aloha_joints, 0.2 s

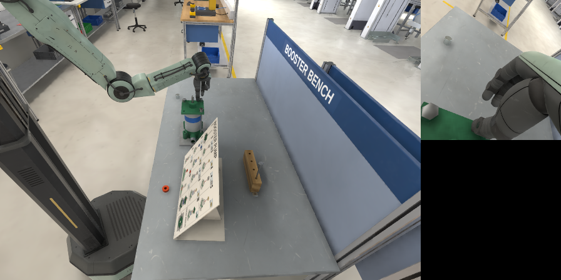R joints 12 25 82 33 -89 -58, 668 -6 217, -1 0 -100, 63 78 0, 35, tips 25 25 150, 30 79 150, 8 79 150, -13 49 80. Torso joints 841. Base. Camera 159 -857 808, 42 60 -68, 84 -54 4
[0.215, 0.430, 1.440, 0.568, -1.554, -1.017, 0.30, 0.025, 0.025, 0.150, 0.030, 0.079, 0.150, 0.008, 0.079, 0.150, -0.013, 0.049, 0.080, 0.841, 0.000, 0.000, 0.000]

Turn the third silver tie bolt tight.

[0.227, 0.471, 1.374, 0.576, -1.537, -1.042, 0.22, 0.022, 0.035, 0.148, 0.030, 0.079, 0.150, 0.008, 0.078, 0.150, -0.013, 0.049, 0.080, 0.841, 0.000, 0.000, 0.001]
